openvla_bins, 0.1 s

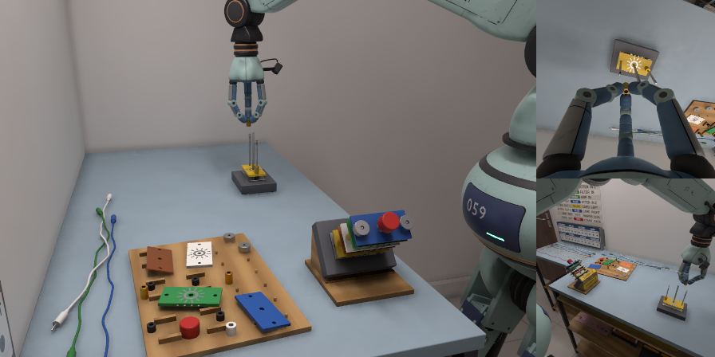R -51 -156 1188, 2 95 30, 1 30 -95, 7, tips 0 -11 147, 11 6 147, -10 6 146. Base. Camera 405, 0 -95 -32

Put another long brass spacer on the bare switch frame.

128 129 131 128 128 128 0 128 128 128 128 128 128 128 128 128 128 128 128
